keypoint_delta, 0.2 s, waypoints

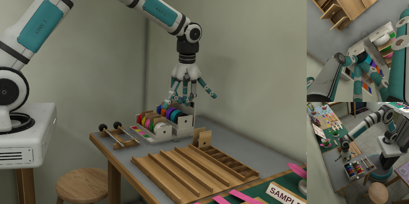R 129 301 1061, 2 100 9, -51 -7 86, 13, tips 0 -15 147, 111 -36 131, 9 12 146, -9 12 146, -111 -36 131. Base. Camera 448, 1 28 96, 100 -4 0

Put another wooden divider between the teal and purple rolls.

R555537398510499493505501501t500500500i503499497m501501500r500500500l498499498 B500500500
